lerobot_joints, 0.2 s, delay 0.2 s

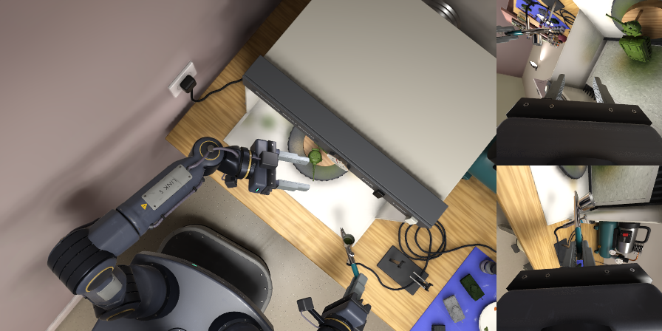R joints 27 -30 24 127 -17 28 103, 387 -284 197, 77 -14 -62, 60 -13 79, 11. L joints -35 26 -25 94 -102 -50 95, 535 -55 221, 34 -90 -28, 83 43 -36, 55. Torso joints 307. Camera 423 17 1190, 7 4 -100, 49 -87 0
{"right_j1.pos": 27.3, "right_j2.pos": -30.5, "right_j3.pos": 23.9, "right_j4.pos": 127.1, "right_j5.pos": -17.2, "right_j6.pos": 27.6, "right_j7.pos": 102.6, "right_grip.pos": 10, "left_j1.pos": -35.0, "left_j2.pos": 26.2, "left_j3.pos": -24.8, "left_j4.pos": 93.9, "left_j5.pos": -101.6, "left_j6.pos": -50.0, "left_j7.pos": 94.7, "left_grip.pos": 50, "t1.pos": 307.2}

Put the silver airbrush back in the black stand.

{"right_j1.pos": 2.9, "right_j2.pos": -33.2, "right_j3.pos": -17.7, "right_j4.pos": 127.8, "right_j5.pos": 2.6, "right_j6.pos": 28.8, "right_j7.pos": 56.9, "right_grip.pos": 0, "left_j1.pos": -41.9, "left_j2.pos": 25.9, "left_j3.pos": -32.0, "left_j4.pos": 90.2, "left_j5.pos": -117.9, "left_j6.pos": -42.5, "left_j7.pos": 106.2, "left_grip.pos": 74, "t1.pos": 307.4}
